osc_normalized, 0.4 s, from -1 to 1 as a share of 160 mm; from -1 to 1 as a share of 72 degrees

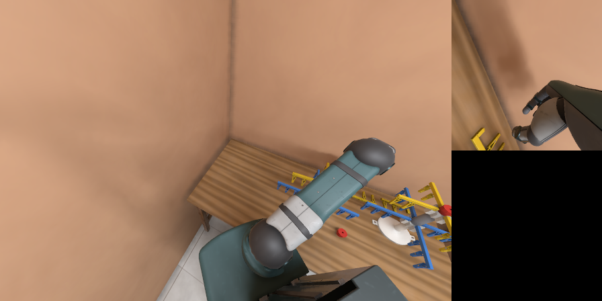R 206 -709 175, -37 -32 -87, 74 -67 -6, 17, tips 16 25 125, 15 69 126, 7 44 74. Base. Head -20 48. Camera 14 145 881, 63 -23 -74, -34 -94 0

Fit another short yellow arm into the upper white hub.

[-0.364, -0.208, -0.428, -0.055, 0.009, -0.047, 0.65, 0.000, 0.000, 0.000, 0.000, 0.000, 0.000, 0.000, 0.000, 0.000, 0.000, 0.000, 0.000, 0.000, 0.000]
